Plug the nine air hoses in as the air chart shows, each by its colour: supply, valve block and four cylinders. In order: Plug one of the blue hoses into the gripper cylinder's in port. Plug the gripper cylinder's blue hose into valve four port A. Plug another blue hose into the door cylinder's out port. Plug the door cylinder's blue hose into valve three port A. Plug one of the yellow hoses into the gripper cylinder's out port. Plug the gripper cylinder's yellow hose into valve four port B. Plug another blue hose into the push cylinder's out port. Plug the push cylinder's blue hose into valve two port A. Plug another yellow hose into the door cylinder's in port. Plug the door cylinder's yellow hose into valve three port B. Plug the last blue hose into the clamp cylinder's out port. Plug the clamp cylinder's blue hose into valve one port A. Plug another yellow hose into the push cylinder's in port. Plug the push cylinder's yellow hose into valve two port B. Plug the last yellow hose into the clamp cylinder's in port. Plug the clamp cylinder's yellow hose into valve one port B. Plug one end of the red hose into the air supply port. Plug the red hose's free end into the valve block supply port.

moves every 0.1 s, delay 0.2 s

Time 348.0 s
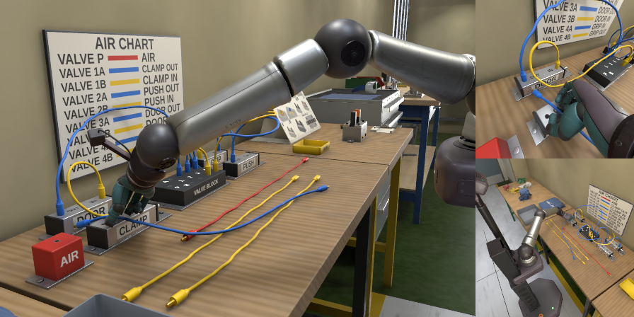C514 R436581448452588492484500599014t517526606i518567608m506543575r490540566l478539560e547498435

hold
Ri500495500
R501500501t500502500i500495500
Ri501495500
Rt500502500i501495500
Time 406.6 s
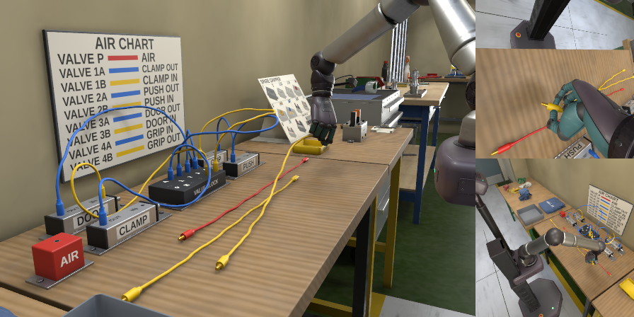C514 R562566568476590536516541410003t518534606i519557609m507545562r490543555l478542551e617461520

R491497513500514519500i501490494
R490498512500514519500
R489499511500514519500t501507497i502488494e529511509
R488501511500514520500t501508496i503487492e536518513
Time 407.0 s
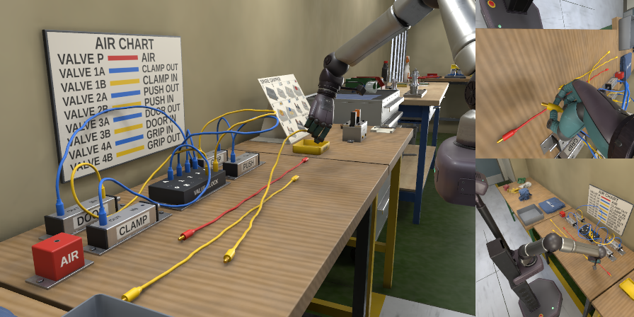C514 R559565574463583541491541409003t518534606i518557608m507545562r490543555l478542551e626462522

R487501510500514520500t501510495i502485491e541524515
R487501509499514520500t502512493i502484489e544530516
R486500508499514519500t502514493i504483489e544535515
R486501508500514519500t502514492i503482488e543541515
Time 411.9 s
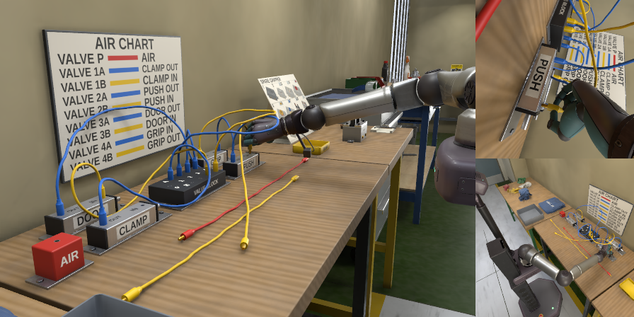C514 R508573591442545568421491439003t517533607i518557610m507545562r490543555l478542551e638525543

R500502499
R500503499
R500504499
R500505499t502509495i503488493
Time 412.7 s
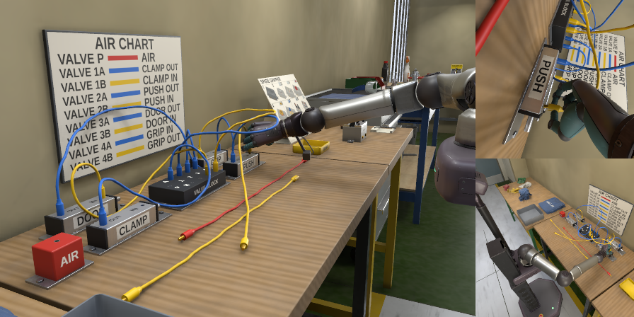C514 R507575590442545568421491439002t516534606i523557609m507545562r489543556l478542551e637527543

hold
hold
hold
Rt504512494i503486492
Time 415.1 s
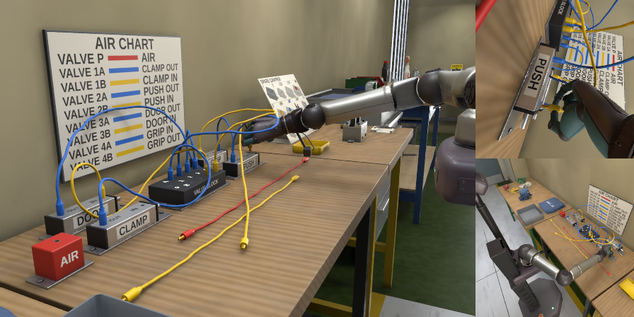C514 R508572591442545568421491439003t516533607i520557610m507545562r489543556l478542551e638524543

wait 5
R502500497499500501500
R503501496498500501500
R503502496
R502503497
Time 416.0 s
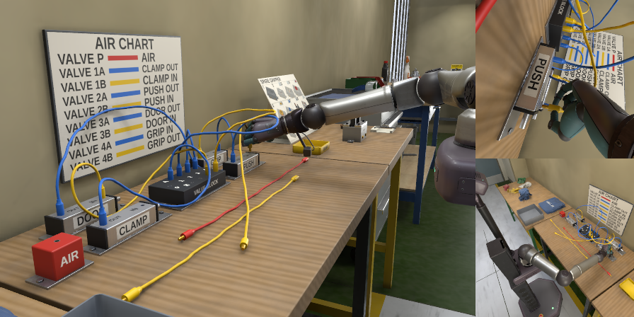C514 R508572591442545568421491439003t516533607i520557610m507545562r489543556l478542551e638524543

R501503498
R500503499
R500502499
R500502499
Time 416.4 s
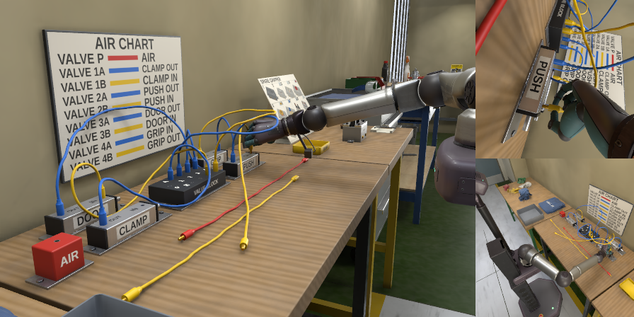C514 R508573590442545567421489439003t516533607i520557610m507545562r489543556l478542551e639526543

R501502499
R501503499t503509495
R500504499t503511495i501486492
R500499499t504513493i502484490
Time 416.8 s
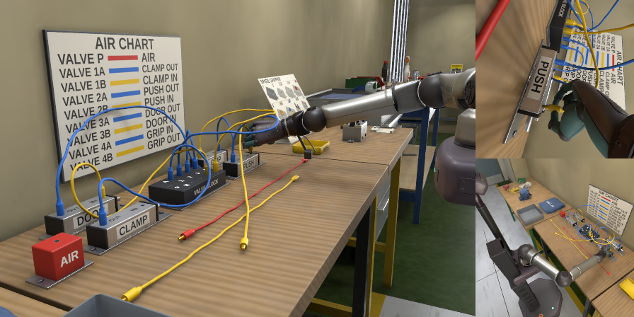C514 R508574590442545567421489439003t515534607i520557610m507545562r489543556l478542551e639526543

hold
hold
Rt504514493
hold
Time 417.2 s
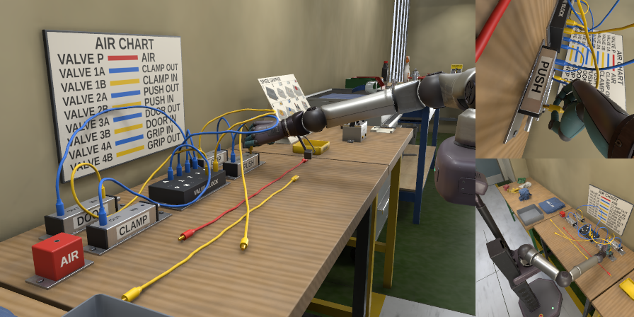C514 R508574590442546567421490439003t515534607i518557609m507545562r489543556l478542551e639526543

hold
Rt504510495i503487493
R501498499t503508496i502489494
R500496500
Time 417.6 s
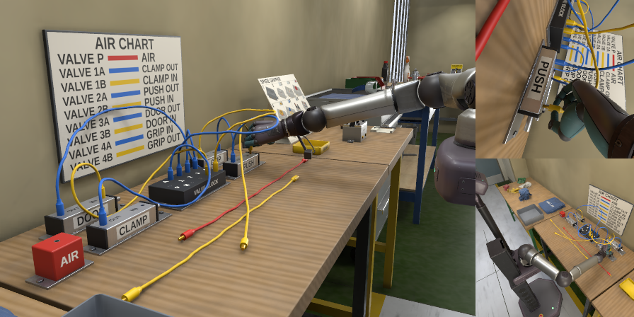C514 R508574590442546567421490439003t515534607i518557609m507545562r489543556l478542551e639526543

R500494501
R500493501
R500494500
hold
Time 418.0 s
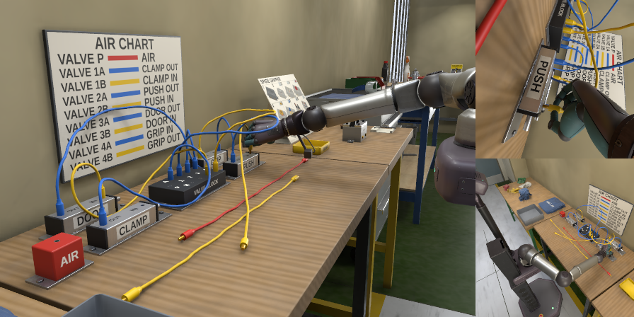C514 R508573590442545567421489439003t516533607i518557610m507545562r489543556l478542551e639525543

R500498499
hold
hold
hold
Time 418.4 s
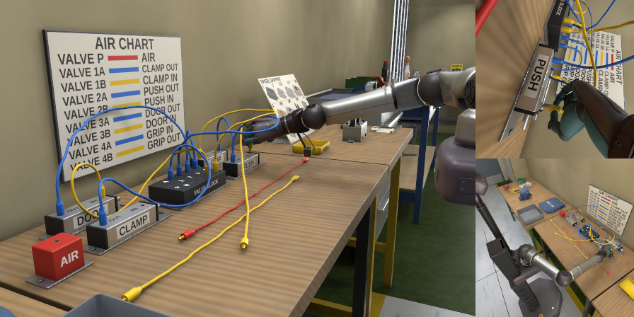C514 R508572591442545567421490439003t516533607i518557610m507545562r489543556l478542551e638524543

hold
hold
hold
hold
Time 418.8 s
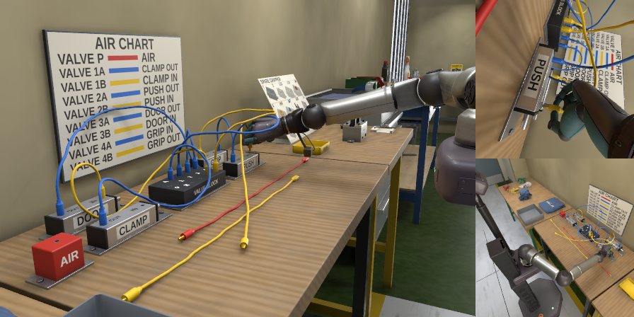C514 R508572591442545567421490439003t516533607i518557610m507545562r489543556l478542551e638524543

hold
hold
hold
hold
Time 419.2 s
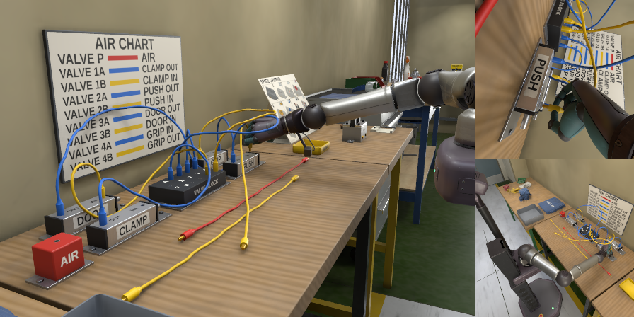C514 R508572591442545567421490439003t516533607i518557610m507545562r489543556l478542551e638524543

hold
hold
hold
hold
R500500498501500499500
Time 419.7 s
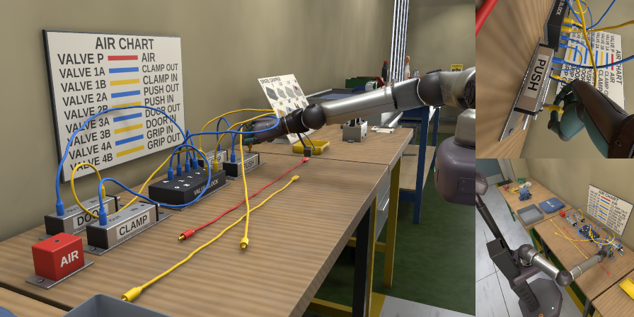C514 R508572591442545567421490439003t516533607i518557610m507545562r489543556l478542551e638524543

R499501497503500497500
R499502497503500497500
R499503497502500498500
R500504498
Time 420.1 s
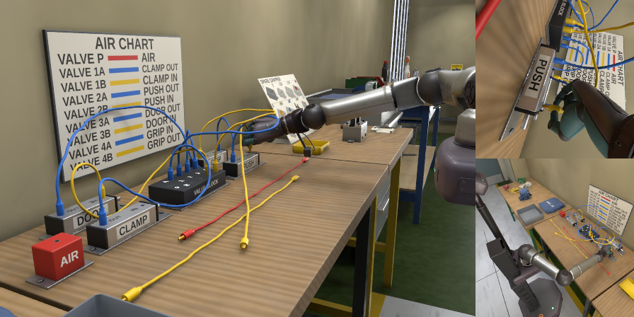C514 R508572590443545568421492439003t516533607i518557610m507545562r489543556l478542551e638524543

R500503499
R501502499
R501501499
R501502499
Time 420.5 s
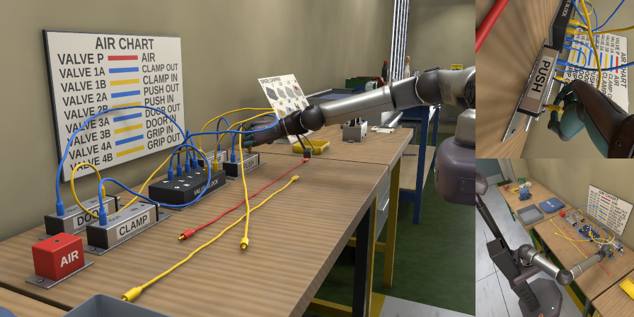C514 R508574590443545569421494439003t516533607i518557610m507545562r489543556l478542551e637523543

R500502499
R500502499
R500502500
R500503500t503510495i503487492
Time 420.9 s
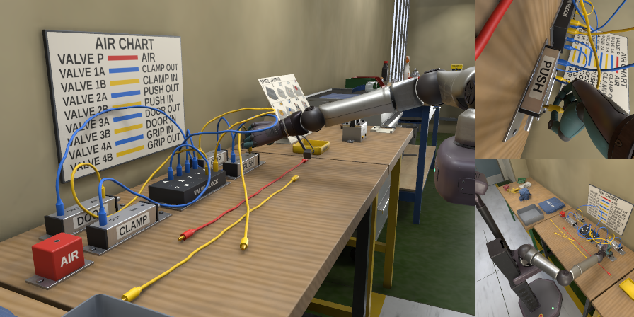C514 R508574590443545569421494439003t516533607i518557610m507545562r489543556l478542551e637524543

R500504500t503512494i503485491
R500499499t503514493i503484490
Rt504515492i504483489
hold
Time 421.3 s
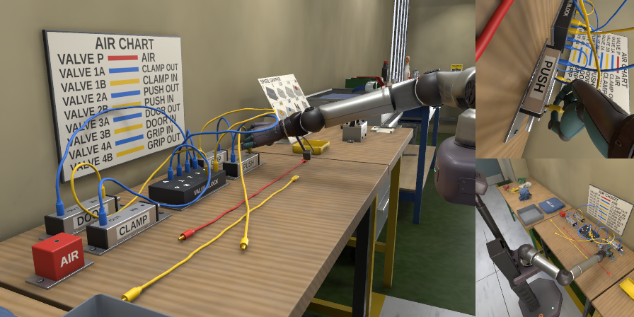C514 R508575590443545569421494439003t515534607i518557610m507545562r489543556l478542551e637525543

hold
hold
hold
R502503501t503513493i503485490
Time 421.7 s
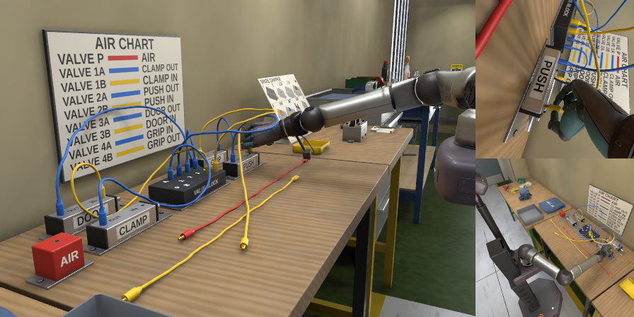C514 R508575590443545569421494439003t516533607i518557610m507545562r489543556l478542551e637524543

R503507502i503485491
R504510502t504515492i504483489
R504512503t504518490i503480487
R504512503t505520488i505478484
R504514503t506522486i506476482
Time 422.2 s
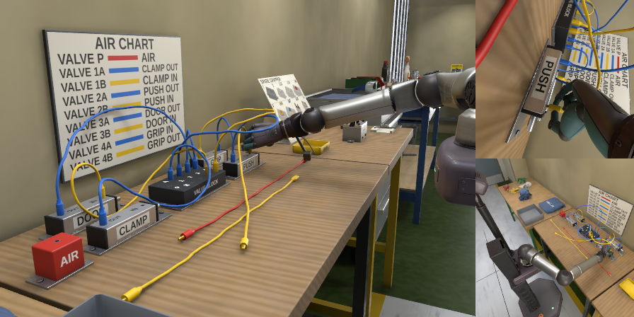C514 R508576591443545569421494439002t515534606i519557609m507545562r489543556l478542551e637526543

R504515503t506524484i506474479
R504516504t507526482i507472477
R504514503t507526482
hold
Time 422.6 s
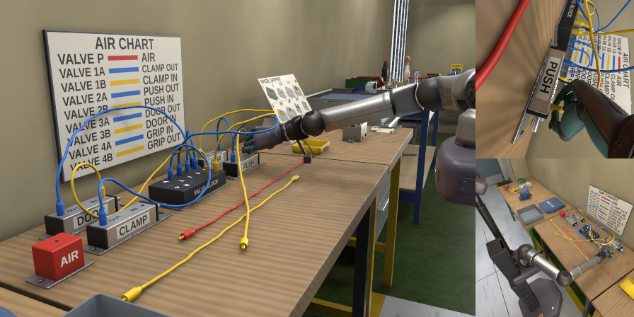C514 R508578591443545569421493439002t514535606i518557609m507545562r489543556l478542551e637528543

R502509501t508524484
R500504500
R499501500
R499499499
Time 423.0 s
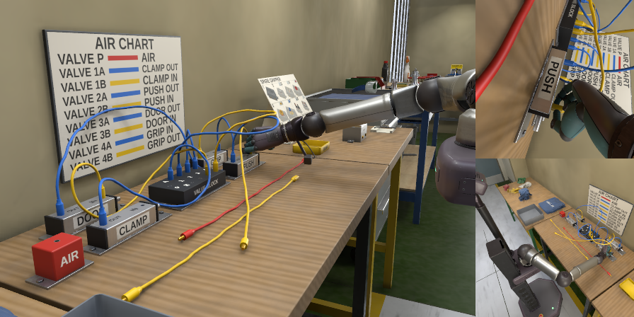C514 R508579591443545569421493439001t512537604i518559609m507545562r489543556l478542551e637529543

R499499499
R500499500
hold
hold
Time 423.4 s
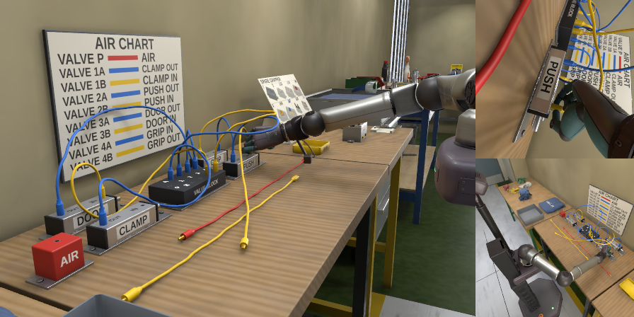C514 R508578591443545569421494439001t514536605i518558609m507545562r489543556l478542551e637528543

R500497500
R500495499
hold
R500495499
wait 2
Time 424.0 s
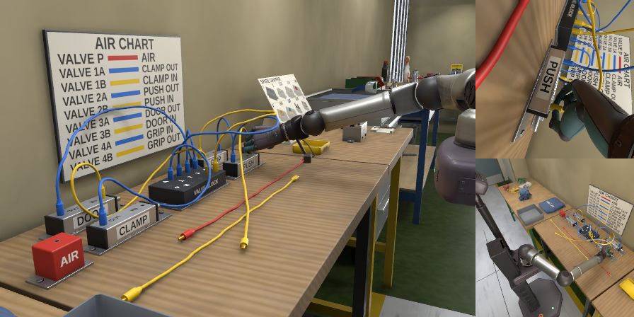C514 R508578591443545569421494439001t515536605i518558609m507545562r489543556l478542551e637527543

hold
hold
R501499498
hold
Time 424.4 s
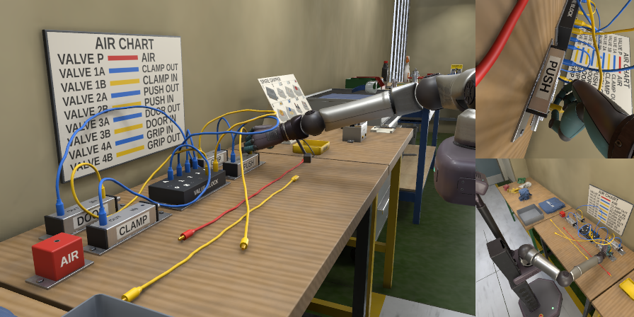C514 R508578591443545569421494439001t515535606i518558609m507545562r489543556l478542551e637527543

hold
hold
R500499499500500500500
hold
hold
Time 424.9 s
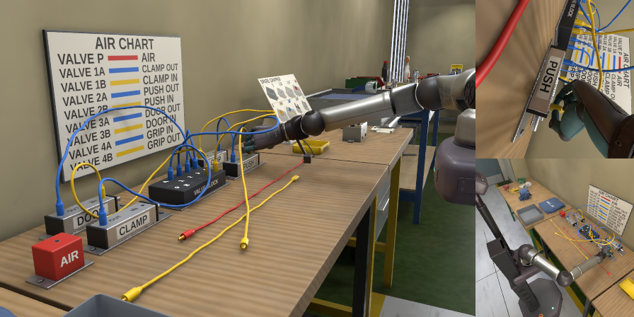C514 R508578591443545569421494439001t515536606i518558609m507545562r489543556l478542551e637528543

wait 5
Rt506525483i506473479
Rt505519489i505478484m500499502r500499502l500499501
Rt503506497i501494494m499499506r500499504l501499503
Rt503493501i499507498m499499510r501497507l501498507
Rt503490503i499510499m500501507r500499505l501498505
Rt502489503i499510500m500500502l500499503
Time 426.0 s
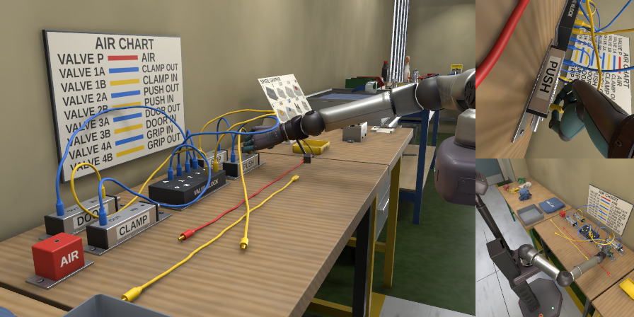C514 R508578591443545569421494439002t515535605i518559608m506544567r490542558l478541553e637528543

Rt500495500i499505500m500500502r500500502l500499503
Rt500500499i500501500m500499503r500500502l500500504
Ri500499500r500500502l501500504
Rt500501499r500500502l501500504
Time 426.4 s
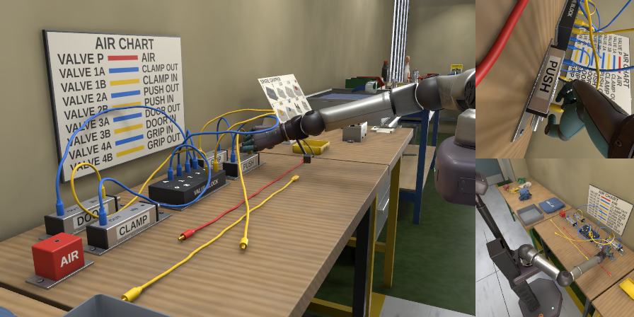C514 R508578591443545569421494439017t517525607i517569608m506544572r490541563l479539558e637528543

R501499498i500499500
R506493492r500499501l500500501
R513485485
R522472478496501498500l500500499
R528462475492502497500
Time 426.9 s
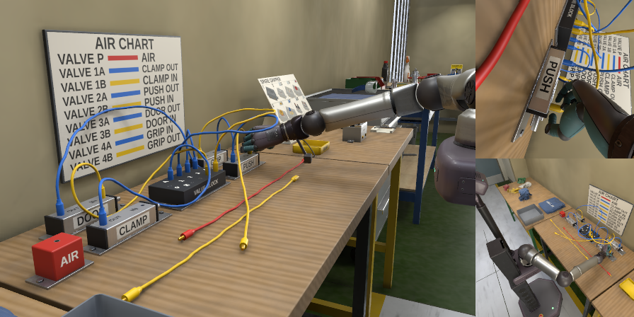C514 R509577590443545569421494439015t518526606i517568608m506544574r490541566l479539562e638527543

R530453474488504495500l500500498
R530450473486505495500
R528450470485505494500
R527453464484505494500
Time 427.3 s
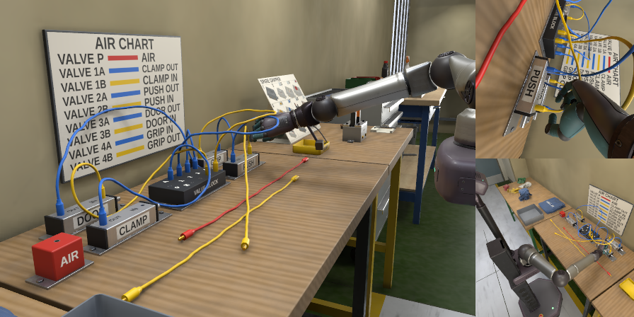C514 R519563581447553566419491442015t517526606i517568608m506544574r490540566l479539561e647501540

R524458457484505494500
R521462452484505494500
R517466448484505494500
R514469446484505494500
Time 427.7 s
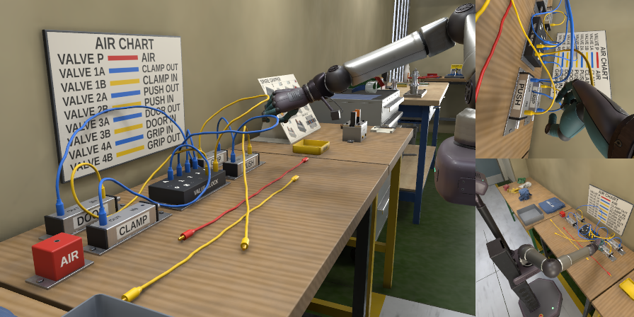C514 R528548568455569557415486450015t517526606i517568608m506544574r490540566l479539560e650475528

R505475444484505494500
R495481442484505495500
R483488441484505495500e468461464
R476494443484505494500
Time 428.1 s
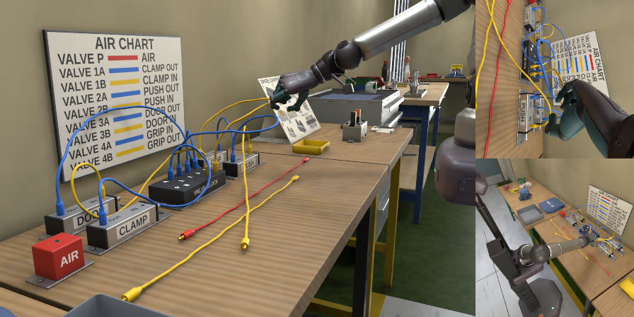C514 R532539551462580547411483457015t517526606i517568608m506544574r490540566l479539560e649460516

R472497444484505494500
R471498444484505494500
R471498444485505495500
R471498444485505495500
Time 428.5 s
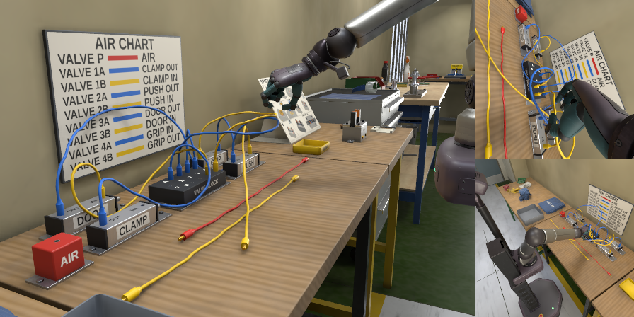C514 R525537531471590532408482466015t517526606i517568608m506544574r490540566l479539560e636447505

R472501444485505495500
R474505444484505495500
R479513446484505495500
R484522447484505495500
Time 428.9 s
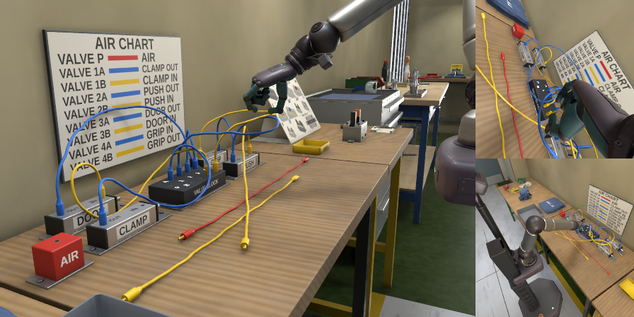C514 R515537510478596516405483476015t517526606i517568608m506544574r490540566l479539560e623442495

R490531449484505494500
R493536451485505494500
R496539452485505495500
R496539452484506495500
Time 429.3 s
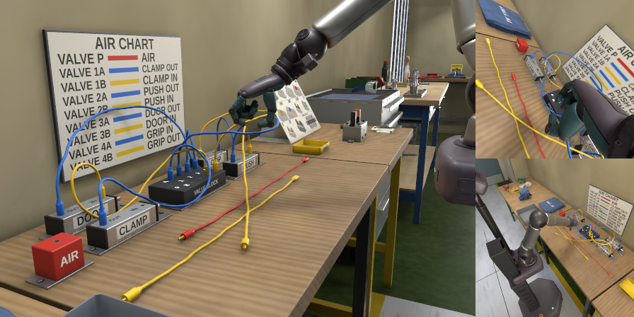C514 R508544491485599497402485485015t517526606i517568608m506544574r490540566l479539560e611443494

R497540453484506495500
R496540453484505495500
R497540453485505495500
R496540453485505495500
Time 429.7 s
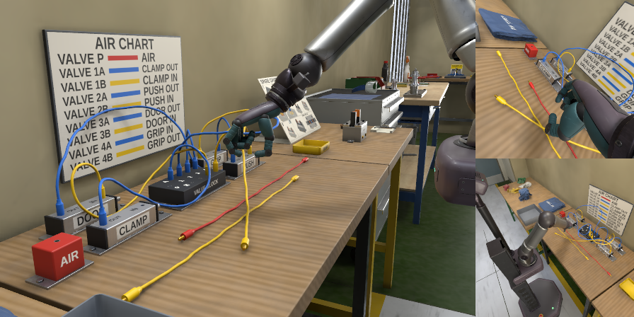C514 R506560471492597477401491495015t517526606i517568608m506544574r490540566l479539560e597453503

R497537456486505495500
R497533461487504496500
R498525470490503497500
R499518478492502498500
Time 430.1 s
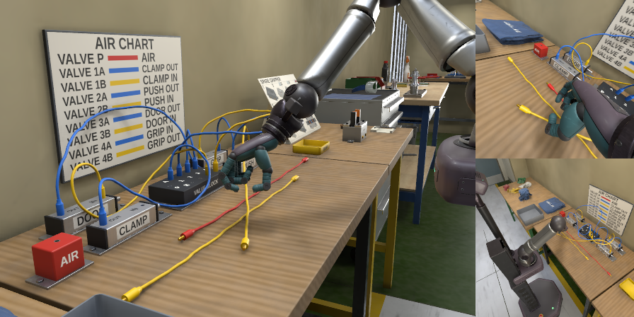C514 R504572456496592462400496502015t517526606i517568608m506544574r490540566l479539560e588465511

R500510487
hold
hold
hold
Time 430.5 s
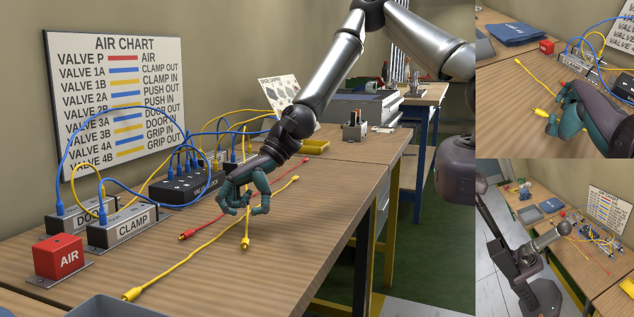C514 R504580446498588452400500505015t517526606i517568608m506544574r490540566l479539560e582476516

hold
hold
R501499501
R502499502
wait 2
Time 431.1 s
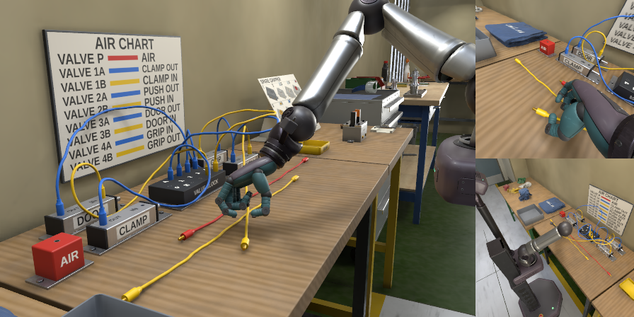C514 R504580446498588452400500505015t517526606i517568608m506544574r490540566l479539560e581477516

hold
R501504495500502500500e497510504
R501510490500503500500e493519507
R502516484499505500500
R502520482499506500500
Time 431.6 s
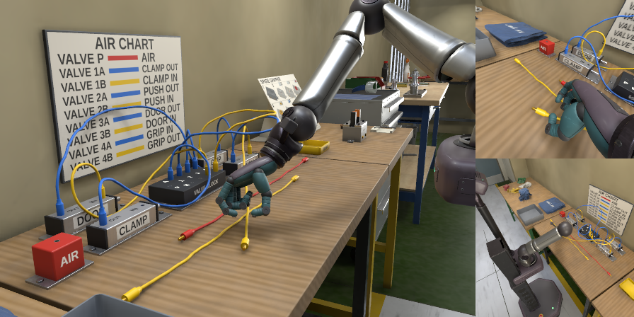C514 R504580446497588452400500505015t517526606i517568608m506544574r490540566l479539560e582478517

R502521485
R501520490
R501516495500501500500
R501512498
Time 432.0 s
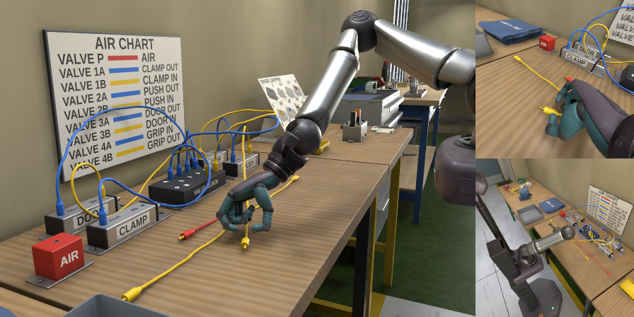C514 R504587441495587451401500511015t517526606i517568608m506544574r490540566l479539560e578489520

hold
R501503501
hold
hold
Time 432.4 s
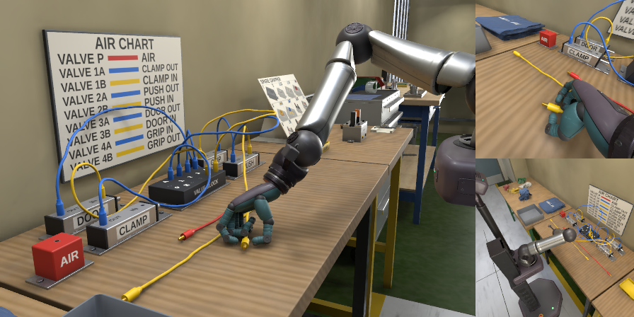C514 R504592439494587451401500512015t517526606i517568608m506544574r490540566l479539560e576495521

hold
hold
R501500500
R501501500501500500500
hold
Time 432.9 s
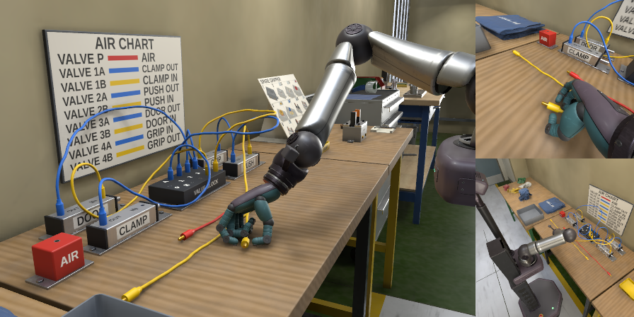C514 R504592440494587451401500512015t517526606i517568608m506544574r490540566l479539560e576495521

hold
hold
Rt500505500i501495500
hold
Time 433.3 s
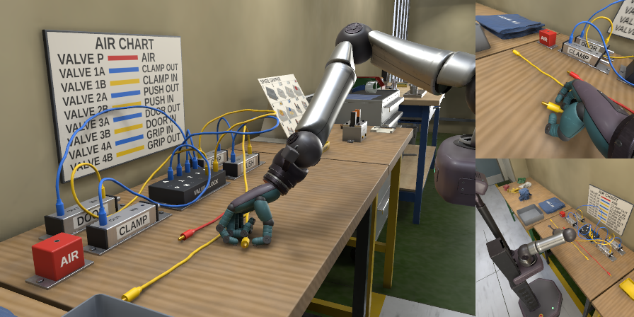C514 R504592440494588452401500512015t518526606i517568607m506544574r490540566l479539560e575495521

hold
Ri500495500
hold
Rt499502500i500496500
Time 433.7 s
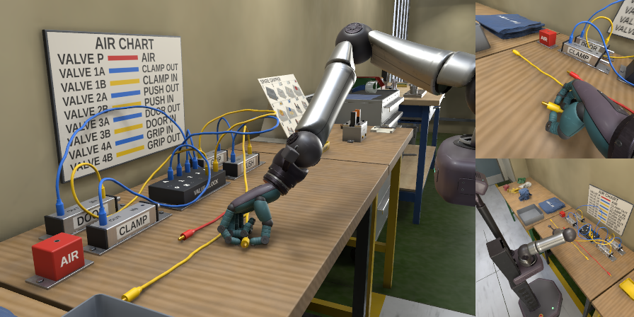C514 R504592440494588452401500512008t518530606i518563607m506544574r490540566l479539560e575495521

Rt500503500i501496500
Ri500500501
Rt500505498i501494498m500500499r500500499l500500498
Rt501512494i502488493m500500497r500500497
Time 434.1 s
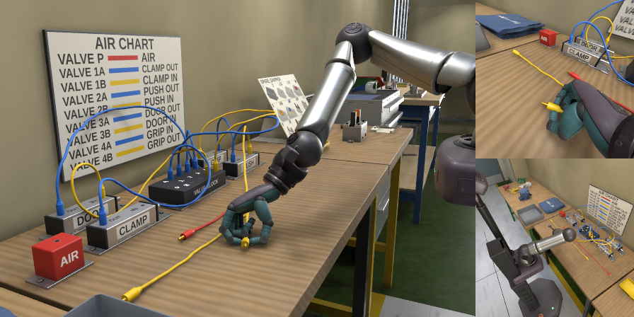C514 R504592440494588452401500512004t518532606i519559608m506544574r490540566l479539560e575495521

Rt501517491i503483490l501500497
Rm500500497r500500497
Rm500500497r500500497l501501497
Rt502516492m500500497r500500497
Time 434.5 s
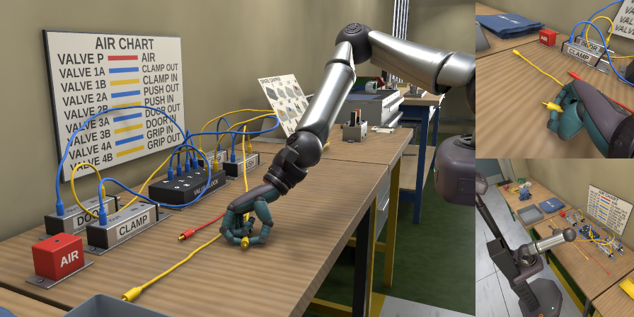C514 R504592440494588452401500512002t518534605i519557607m506544571r490540563l479539557e575495521

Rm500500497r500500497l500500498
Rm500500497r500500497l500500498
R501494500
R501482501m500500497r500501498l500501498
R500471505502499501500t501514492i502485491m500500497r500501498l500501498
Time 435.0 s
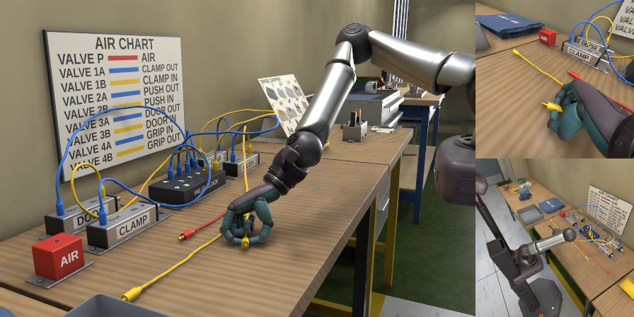C514 R504592440494588452401500512001t518535606i519558607m506544567r490540559l479539554e575495521

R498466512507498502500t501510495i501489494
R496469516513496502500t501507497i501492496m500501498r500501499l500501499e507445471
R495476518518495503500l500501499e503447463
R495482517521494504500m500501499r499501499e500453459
